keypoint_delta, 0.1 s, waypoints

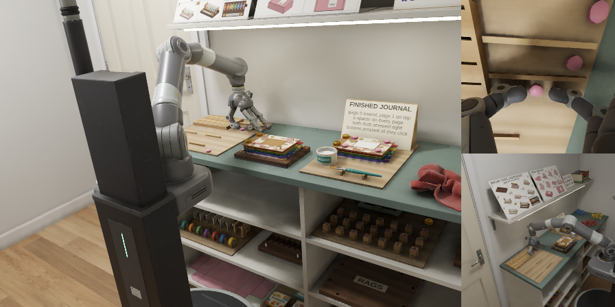R -7 599 1790, 1 100 -1, 79 -2 -61, 32, tips 0 -29 158, 30 125 157, 0 26 160, -30 125 157. Base. Camera 1435, -4 37 93, 99 11 0

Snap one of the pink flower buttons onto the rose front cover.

R500500500507499494492499506t500505500i500500500m500495500r500500499 B500500499
